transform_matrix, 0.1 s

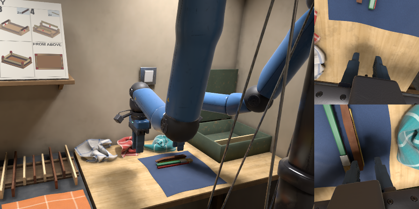R 502 -27 63, 1 0 -100, 100 -4 1, 32. L 454 191 112, 0 0 -100, -100 4 0, 30. Base. Camera -424 577 549, 85 -45 -26, -45 -89 5
right matrix: 0.037 0.999 0.006 0.502 0.999 -0.037 0.002 -0.027 0.002 0.006 -1.000 0.063; gripper: 0.032
left matrix: -0.036 -0.999 -0.001 0.454 -0.999 0.036 0.003 0.191 -0.003 0.001 -1.000 0.112; gripper: 0.030
base: 0.000 0.000 0.000

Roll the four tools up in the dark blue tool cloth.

right matrix: 0.033 0.999 0.006 0.518 0.999 -0.033 0.002 -0.048 0.002 0.006 -1.000 0.062
left matrix: -0.032 -1.000 -0.002 0.480 -0.999 0.032 0.003 0.169 -0.003 0.002 -1.000 0.096
